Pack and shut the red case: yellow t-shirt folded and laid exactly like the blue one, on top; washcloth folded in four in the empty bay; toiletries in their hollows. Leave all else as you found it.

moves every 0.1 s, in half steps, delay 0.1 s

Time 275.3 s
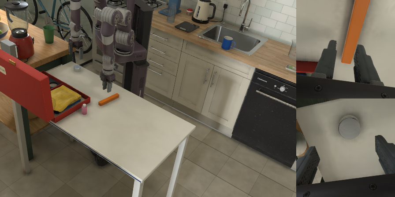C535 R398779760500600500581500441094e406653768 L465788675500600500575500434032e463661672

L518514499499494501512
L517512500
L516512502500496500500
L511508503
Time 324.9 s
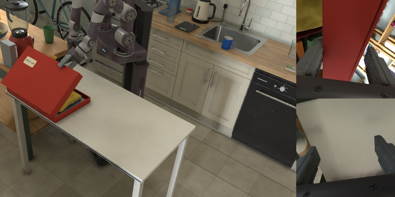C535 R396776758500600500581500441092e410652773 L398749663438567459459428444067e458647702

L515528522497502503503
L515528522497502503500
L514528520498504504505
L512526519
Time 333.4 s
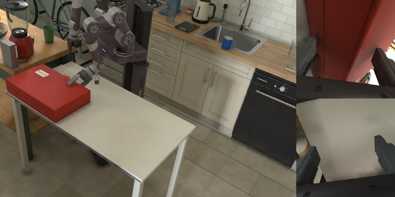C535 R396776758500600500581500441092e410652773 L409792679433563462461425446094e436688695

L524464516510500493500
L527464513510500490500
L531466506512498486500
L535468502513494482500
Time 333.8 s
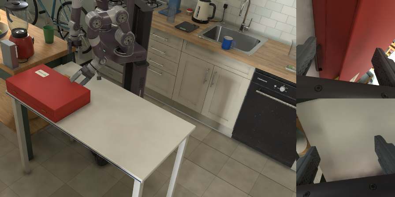C535 R396776758500600500581500441092e410652773 L414785681436569466457431441094e439677695

L540468498512492478500
L544466497512490475500
L547466494512490475500
L547466494509492478500
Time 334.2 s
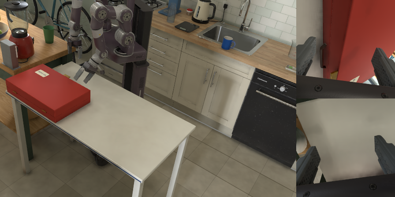C535 R396776758500600500581500441092e410652773 L422778681450581470451444433094e447662696

L548464493508494479500
L547464491509494480500
L548464490507494482500
L547466488506494483500
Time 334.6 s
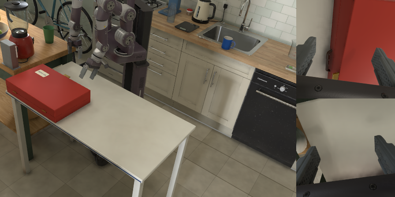C535 R396776758500600500581500441092e410652773 L431771680464589474447457427094e457650699

L544468488505496485500
L543470490505496485500
L540472487503498486500
L536474488503498489500
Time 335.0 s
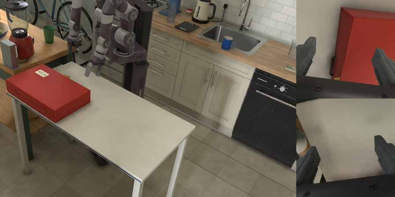C535 R396776758500600500581500441092e410652773 L441764677475594476445466424094e467642703

L521484491
L510494496
hold
hold
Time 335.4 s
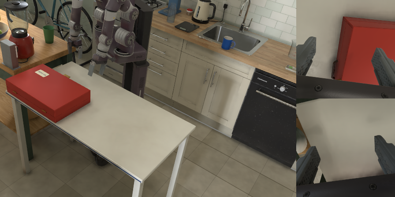C535 R396776758500600500581500441092e410652773 L445761676480595478444470423094e471640705

hold
hold
hold
hold
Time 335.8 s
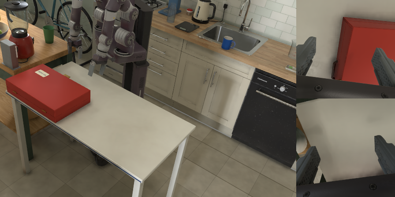C535 R396776758500600500581500441092e410652773 L446761675480595478444470423094e471640705

hold
hold
hold
hold
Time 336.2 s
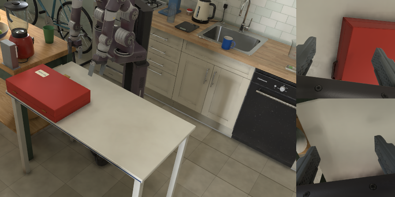C535 R396776758500600500581500441092e410652773 L446761675480595478444470423094e471640705

hold
hold
hold
hold
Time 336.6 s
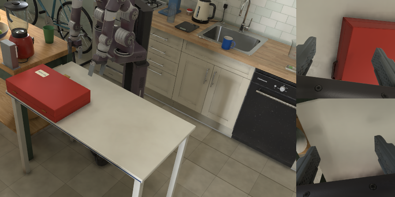C535 R396776758500600500581500441092e410652773 L446761675480595478444470423094e471640705

done
